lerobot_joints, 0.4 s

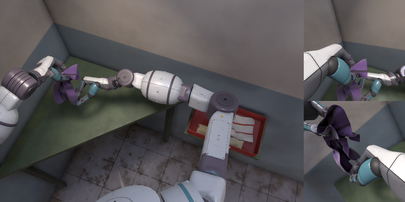R joints 91 44 -78 95 139 -30 7, 725 34 196, -42 85 -32, 90 44 0, 0, tips 22 45 154, 31 63 155, 4 63 156. L joints 107 42 -65 107 68 -72 67, 765 33 351, -3 -42 -91, -100 8 0, 1, tips 23 -52 150, 30 -73 154, 6 -73 153. Torso joints 452. Base. Camera 111 -87 1286, 40 -16 -90, -38 -92 0
{"right_j1.pos": 91.1, "right_j2.pos": 44.5, "right_j3.pos": -77.7, "right_j4.pos": 95.0, "right_j5.pos": 139.0, "right_j6.pos": -30.2, "right_j7.pos": 7.1, "right_grip.pos": 0, "right_thumb_x.pos": 21.8, "right_thumb_y.pos": 45.0, "right_thumb_z.pos": 154.3, "right_index_x.pos": 30.9, "right_index_y.pos": 62.9, "right_index_z.pos": 155.0, "right_middle_x.pos": 4.1, "right_middle_y.pos": 63.1, "right_middle_z.pos": 156.2, "left_j1.pos": 107.3, "left_j2.pos": 42.3, "left_j3.pos": -65.2, "left_j4.pos": 107.4, "left_j5.pos": 68.3, "left_j6.pos": -71.8, "left_j7.pos": 67.3, "left_grip.pos": 1, "left_thumb_x.pos": 23.0, "left_thumb_y.pos": -51.9, "left_thumb_z.pos": 150.2, "left_index_x.pos": 30.2, "left_index_y.pos": -73.1, "left_index_z.pos": 153.8, "left_middle_x.pos": 6.0, "left_middle_y.pos": -73.2, "left_middle_z.pos": 153.3, "t1.pos": 452.4, "forward.pos": 0.0, "left.pos": 0.0, "turn_left.pos": 0.0}

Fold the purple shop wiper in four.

{"right_j1.pos": 91.1, "right_j2.pos": 45.1, "right_j3.pos": -77.6, "right_j4.pos": 95.4, "right_j5.pos": 138.7, "right_j6.pos": -29.7, "right_j7.pos": 7.1, "right_grip.pos": 0, "right_thumb_x.pos": 24.5, "right_thumb_y.pos": 76.7, "right_thumb_z.pos": 141.5, "right_index_x.pos": 28.9, "right_index_y.pos": 42.6, "right_index_z.pos": 146.2, "right_middle_x.pos": 6.4, "right_middle_y.pos": 51.0, "right_middle_z.pos": 150.0, "left_j1.pos": 107.4, "left_j2.pos": 42.3, "left_j3.pos": -65.2, "left_j4.pos": 107.4, "left_j5.pos": 68.3, "left_j6.pos": -71.9, "left_j7.pos": 67.3, "left_grip.pos": 0, "left_thumb_x.pos": 24.6, "left_thumb_y.pos": -69.0, "left_thumb_z.pos": 143.1, "left_index_x.pos": 29.1, "left_index_y.pos": -58.4, "left_index_z.pos": 148.4, "left_middle_x.pos": 6.6, "left_middle_y.pos": -66.8, "left_middle_z.pos": 150.4, "t1.pos": 452.4, "forward.pos": -0.1, "left.pos": 0.1, "turn_left.pos": 0.0}
